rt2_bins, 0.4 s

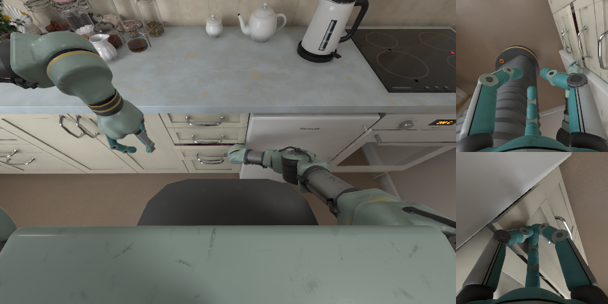R 566 -43 552, 53 0 -85, -43 86 -27, 0, tips 0 -4 145, 7 2 146, -3 5 145. L 348 247 980, 0 0 -100, 100 1 0, 34, tips 0 25 146, 22 -13 146, -21 -13 147. Base. Head 0 60. Camera 92 2 1384, 50 0 -87, 0 -100 0

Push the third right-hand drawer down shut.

0 134 128 128 129 127 128 237 128 113 142 145 139 151 111 139 150 128 128 128 128 128 128 193 128 128 128 128 128 128 128 128 128 128 128 128 128 128
